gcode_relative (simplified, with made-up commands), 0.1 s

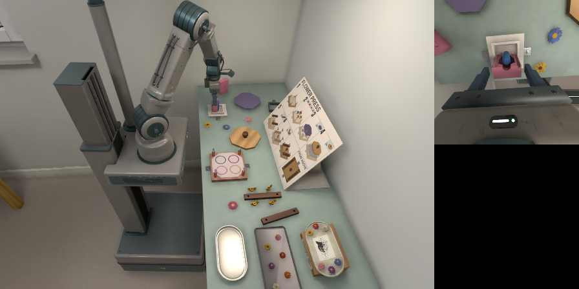R 294 361 88, 2 0 -100, 10 -100 0, 76. Base. Camera 320 -740 891, -1 69 -72, 100 1 1

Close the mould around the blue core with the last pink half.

G91 G1 X1.6 Y5.4 Z17.1 A0.1 B0.2 C4.6 S76.3
